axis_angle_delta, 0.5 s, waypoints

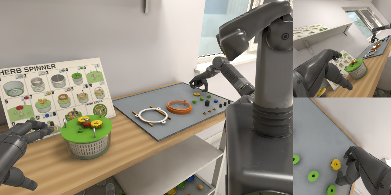R 246 -769 31, 0 1 -100, 91 -40 0, 30, tips 16 16 107, 16 78 107, 6 44 74, -10 40 66, -21 39 60. L 502 156 182, 15 -75 -64, -12 63 -76, 96, tips 15 12 123, 21 -106 124, 4 -106 125, -13 -107 122, -28 -104 102. Base. Camera 182 385 467, 30 -86 -40, -94 -34 2

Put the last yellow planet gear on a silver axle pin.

right position: 0.4 1.1 -3.0; rotation: -0.91 0.08 -0.40 0.1; thumb: 0.0 0.0 0.0; index: 0.0 -0.1 0.0; middle: 0.0 0.0 0.0; ring: 0.0 0.0 0.0; little: 0.0 0.0 -0.1
left position: 0.0 0.0 0.0
base: 0.0 0.0 0.0
